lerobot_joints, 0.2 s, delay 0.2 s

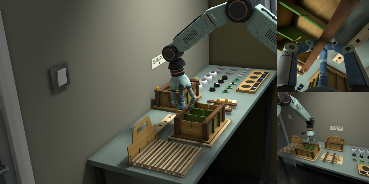R joints 8 36 85 1 61 -1, 504 -70 103, -18 2 -98, 98 -12 -18, 15, tips 0 -24 147, 9 8 144, -8 8 144. Torso joints 272. Base. Camera 14 1422 772, 40 -85 -35, -91 -40 -8
{"j1.pos": 7.6, "j2.pos": 36.2, "j3.pos": 85.0, "j4.pos": 1.0, "j5.pos": 61.0, "j6.pos": -1.1, "grip.pos": 11, "thumb_x.pos": 0.0, "thumb_y.pos": -23.8, "thumb_z.pos": 146.8, "index_x.pos": 9.5, "index_y.pos": 7.7, "index_z.pos": 144.1, "middle_x.pos": -8.0, "middle_y.pos": 7.7, "middle_z.pos": 144.0, "t1.pos": 271.9, "forward.pos": 0.0, "left.pos": 0.0, "turn_left.pos": 0.0}

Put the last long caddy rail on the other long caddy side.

{"j1.pos": 7.6, "j2.pos": 36.8, "j3.pos": 85.2, "j4.pos": 1.0, "j5.pos": 60.2, "j6.pos": -1.1, "grip.pos": 0, "thumb_x.pos": 0.0, "thumb_y.pos": -15.3, "thumb_z.pos": 143.5, "index_x.pos": 6.7, "index_y.pos": 3.5, "index_z.pos": 142.2, "middle_x.pos": -5.3, "middle_y.pos": 1.9, "middle_z.pos": 141.4, "t1.pos": 271.9, "forward.pos": 0.0, "left.pos": 0.0, "turn_left.pos": 0.0}
